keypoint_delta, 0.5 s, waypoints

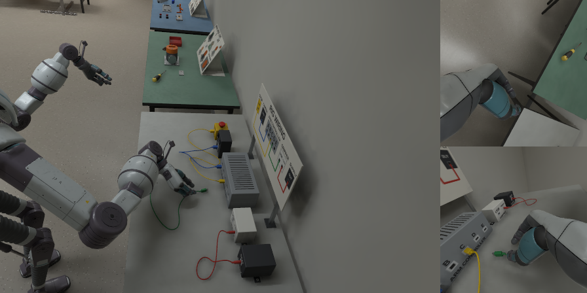R 10 1041 887, 71 68 18, 24 0 -97, 8, tips 22 38 154, 24 79 155, 9 54 93. L -543 919 1551, 92 37 -10, 30 -86 -40, 10, tips 22 -36 153, 23 -80 155, 9 -54 93. Base. Camera 1885, 9 65 75, 99 -14 0

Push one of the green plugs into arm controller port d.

R523505512499500504500501495t500500500i500500500m500500500 L500500500501496498499504502t500500500i500500500m500500500 B500500500
